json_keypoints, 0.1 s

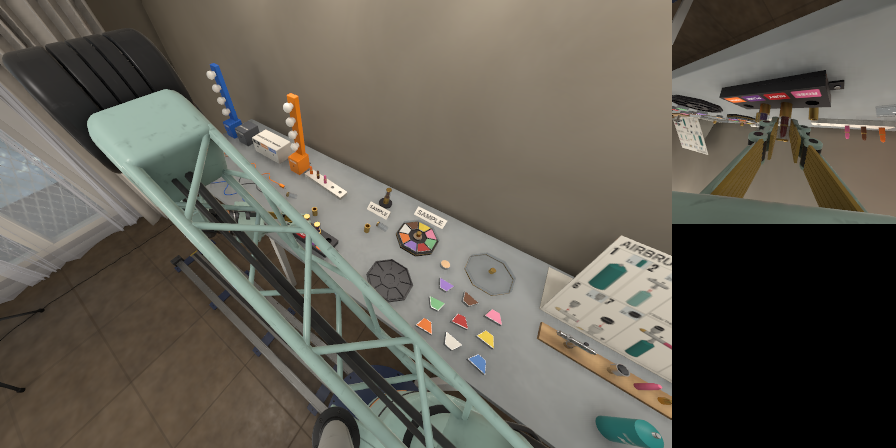R 453 594 78, 69 -59 -43, 65 76 0, 23. Base. Camera 45 243 767, 53 27 -81, 45 -89 0
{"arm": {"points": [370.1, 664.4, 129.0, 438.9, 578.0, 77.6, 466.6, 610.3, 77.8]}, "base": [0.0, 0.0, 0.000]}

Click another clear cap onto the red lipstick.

{"arm": {"points": [370.0, 664.3, 119.7, 446.2, 586.5, 68.3, 459.2, 601.7, 68.4]}, "base": [0.0, -0.2, 0.000]}
